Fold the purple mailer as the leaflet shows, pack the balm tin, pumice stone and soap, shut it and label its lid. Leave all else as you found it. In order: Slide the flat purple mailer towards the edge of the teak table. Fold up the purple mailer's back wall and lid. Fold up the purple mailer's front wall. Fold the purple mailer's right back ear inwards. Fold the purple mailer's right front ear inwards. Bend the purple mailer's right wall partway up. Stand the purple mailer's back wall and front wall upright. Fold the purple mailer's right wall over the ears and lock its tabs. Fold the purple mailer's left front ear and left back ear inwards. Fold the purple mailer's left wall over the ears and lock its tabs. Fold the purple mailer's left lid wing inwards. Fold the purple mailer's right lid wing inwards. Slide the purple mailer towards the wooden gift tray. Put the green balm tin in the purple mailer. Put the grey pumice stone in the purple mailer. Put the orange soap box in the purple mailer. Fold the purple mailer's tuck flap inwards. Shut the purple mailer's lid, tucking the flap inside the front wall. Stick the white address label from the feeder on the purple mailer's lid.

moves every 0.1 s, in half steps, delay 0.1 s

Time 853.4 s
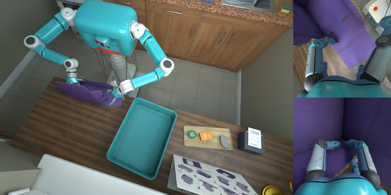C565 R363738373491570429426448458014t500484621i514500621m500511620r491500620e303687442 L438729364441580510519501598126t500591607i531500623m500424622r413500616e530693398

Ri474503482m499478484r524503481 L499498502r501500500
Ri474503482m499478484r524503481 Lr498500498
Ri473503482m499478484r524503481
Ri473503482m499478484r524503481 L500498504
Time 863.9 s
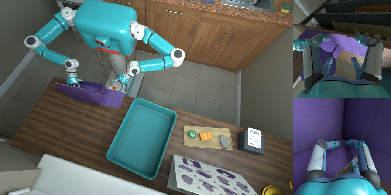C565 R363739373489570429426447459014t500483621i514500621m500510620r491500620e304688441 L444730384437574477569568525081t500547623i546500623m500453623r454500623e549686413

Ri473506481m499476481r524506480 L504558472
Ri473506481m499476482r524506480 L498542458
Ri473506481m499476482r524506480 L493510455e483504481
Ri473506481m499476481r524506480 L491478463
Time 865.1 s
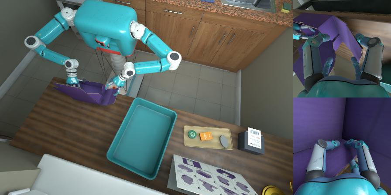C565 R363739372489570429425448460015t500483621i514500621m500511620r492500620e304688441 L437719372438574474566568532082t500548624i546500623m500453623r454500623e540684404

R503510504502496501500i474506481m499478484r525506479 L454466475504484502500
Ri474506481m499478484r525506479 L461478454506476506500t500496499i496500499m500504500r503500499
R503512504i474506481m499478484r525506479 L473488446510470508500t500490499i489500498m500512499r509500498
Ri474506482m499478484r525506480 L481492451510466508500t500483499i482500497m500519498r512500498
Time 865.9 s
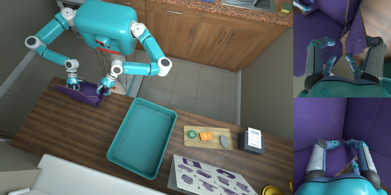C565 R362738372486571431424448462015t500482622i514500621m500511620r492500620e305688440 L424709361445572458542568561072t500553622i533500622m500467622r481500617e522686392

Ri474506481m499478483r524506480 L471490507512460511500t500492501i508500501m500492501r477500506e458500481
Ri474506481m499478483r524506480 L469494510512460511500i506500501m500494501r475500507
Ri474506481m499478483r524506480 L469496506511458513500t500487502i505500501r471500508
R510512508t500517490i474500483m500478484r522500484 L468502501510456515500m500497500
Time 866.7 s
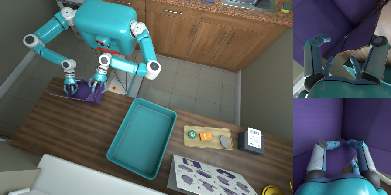C565 R359738371491571430426448457013t500484621i515500622m500510620r491500620e301686444 L415707366462573444514565575091t500562621i544500623m500457623r457500623e505685386

R499500497500500500500 L499500497500500500500t500479502i493500500m500507500r507500500
R499500497 L501500498t500479502
Li494500499
hold
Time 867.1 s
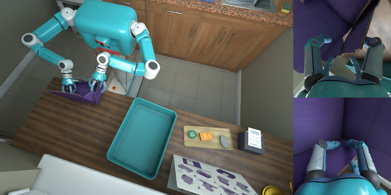C565 R357738370494572431426450455014t500483621i515500622m500510620r492500620e300686444 L415707366462575446524565573073t500546623i540500623m500460623r460500623e505683386

hold
L511502497501504510500t500497500i502500500m500498500r498500500
L522504494500520512500t500498500i504500501m500496500r496500500
L526508494500528509500t500499500i505500501m500495500r495500500
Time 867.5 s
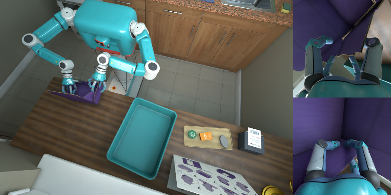C565 R357738370493572431426450456014t500483621i515500622m500510620r492500620e301686444 L416707365458573447520565573068t500544623i538500622m500463623r462500623e511686388

L523508496496532503500t500501500i505500500m500495500r495500500
L519510499494532499500m500496500
L518512501493532496500t500502500i504500500m500495500r496500500
L515514501492532493500t500502500i504500500m500495500r496500500
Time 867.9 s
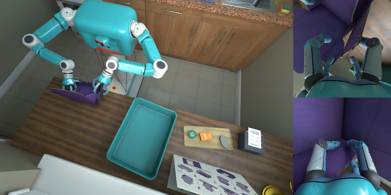C565 R358738370492571430426449457014t500483621i515500622m500510620r492500620e301686444 L420709365446571455534567566074t500545623i543500623m500458623r457500623e519687391

L511510501494526494500t500502500
L506504501497514496500
hold
Rt500515491i474500482m500480486r521500484
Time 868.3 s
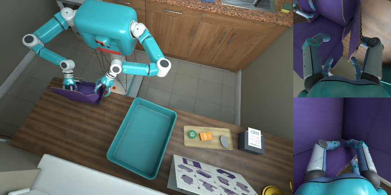C565 R358738370492571430426448457014t500483621i515500622m500510620r492500620e301686444 L422712365442572462548568556080t500547623i546500623m500454623r454500623e524687394

Rt500511494i480500488m500486491r515500490 L501498503500500500500t500499500
R499496502t500518489i472500479m500477483r524500481 L501498503497506496500
R496496500501500498500t500520487i469500476m500475480r526500478 L504500502495512493500
Rt500519487i470500477m500476481r525500479 L504498502495512493500
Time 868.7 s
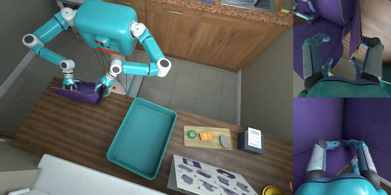C565 R358738370492571430426449456013t500483621i515500622m500510620r492500620e301686444 L422712365442572463551568553081t500547623i546500623m500453623r454500623e524687393

R498496499501500498500t500519488 L502498501
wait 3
Rt500521486i467500474m500473478r528500476
R501496503t500524483i464500468m500470473r531500470
R502494505t500527479i461500462m500467467r534500464 L500496504
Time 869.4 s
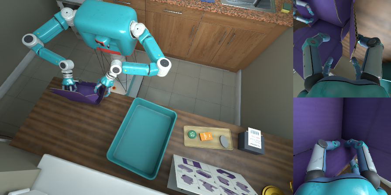C565 R357738370492572431426450456013t500484621i515500622m500510620r492500620e301686444 L422712365442573464554567550080t500547623i546500623m500453623r453500623e524686393

Rt500524482i463500467m500469472r532500469
Rt500519488i469500476m500475480r527500478 L500496504
Rt500518488i470500477m500476481r526500479
hold
R502498501t500523484i465500470m500471474r531500472
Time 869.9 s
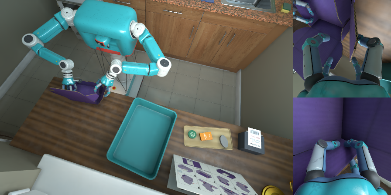C565 R358738370492572431426450456013t500484621i515500622m500510620r492500620e300686444 L422712365442573464554567550080t500547623i546500623m500453623r453500623e524686393

R502504501t500525481i462500465m500468470r533500467
R501510503t500526479i461500462m500467467r534500464
R499512502t500526480i461500463
R499514502 L500498500
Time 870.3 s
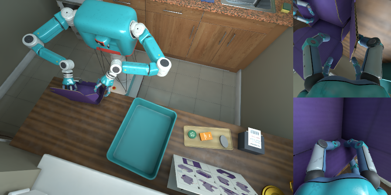C565 R358738370492571430426449457013t500484620i515500622m500510619r492500620e301687444 L422712366442573464554567550080t500547623i546500623m500453623r453500623e524686393

R499516502
hold
hold
L499498497
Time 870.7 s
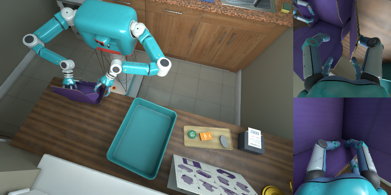C565 R358738370492570429426449457013t500484620i515500622m500510619r492500620e300687444 L422712366442573464554567550080t500547623i546500623m500453623r453500623e524686393

L497498485500496500500
R500516500 L496498470501492503500
L495500463503490504500
L496500461503490504500
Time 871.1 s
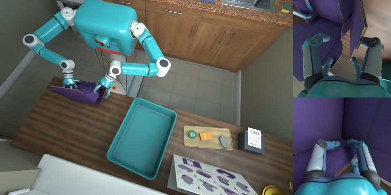C565 R358738370492570429426448457013t500484620i515500622m500510619r492500620e301688444 L422712361443573462551568553080t500547623i546500623m500453623r453500623e522686393

L494498460502490501500
L492498464502490501500m500500501
R497516501 L491494475503490504500
L489492487503488504500
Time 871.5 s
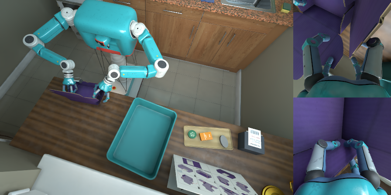C565 R358738370492570429425449458013t500484621i515500622m500510619r492500620e301688444 L421711354444572459546568558079t500547623i546500623m500455623r453500623e519687391

L484490496503484504500m500498500
L483490502504482505500m500497500
L483488507504482505500m500496500
L484488507504480505500
